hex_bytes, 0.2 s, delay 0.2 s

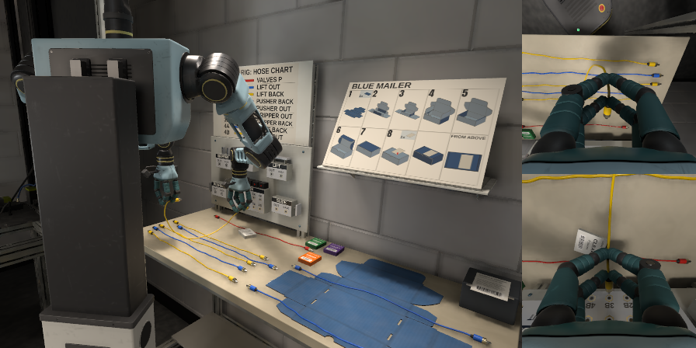R -80 415 1264, 0 100 1, -76 0 65, 0, tips 19 -6 129, 19 4 129, -19 6 129, -19 -8 130. L -338 348 1139, 0 100 0, -76 0 65, 0, tips 19 5 131, 19 -5 132, -19 -9 130, -19 4 128. Base. Camera 520, 0 21 98, 100 -2 0

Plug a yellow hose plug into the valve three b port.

8047FF7FD800800800FFF8008008008008008008008008008008008008047FE7FF800800800FF9800800800800800800800800800800800800800800800
